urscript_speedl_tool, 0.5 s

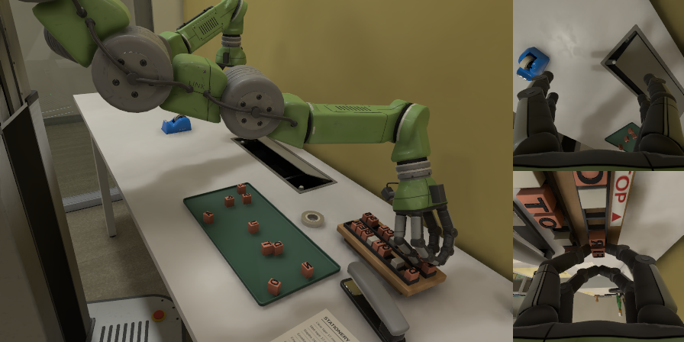R 344 435 498, 22 84 -50, 91 0 41, 15, tips 18 -16 146, 18 15 147, -18 6 143, -18 -5 143. L -67 342 1150, 0 100 0, 95 0 -31, 126, tips 18 74 147, 18 -74 147, -18 -74 147, -18 74 147. Base. Camera 504, 3 48 88, 100 -6 0

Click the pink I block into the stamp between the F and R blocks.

speedl(in_tool([-0.002, 0.000, -0.001, 0.00, 0.00, 0.00]), a=5) # right
rq_move(207) # right
set_thumb([0.000, -0.010, 0.001]) # right
set_index([0.000, 0.013, 0.001]) # right
set_middle([0.000, 0.011, 0.002]) # right
set_ring([0.000, -0.011, 0.002]) # right
speedl(in_tool([0.000, 0.000, 0.000, 0.00, 0.00, 0.00]), a=5) # left
rq_move(0) # left
set_thumb([0.000, 0.000, 0.000]) # left
set_index([0.000, 0.000, 0.000]) # left
set_middle([0.000, 0.000, 0.000]) # left
set_ring([0.000, 0.000, 0.000]) # left
set_base([0.000, 0.000, 0.000])
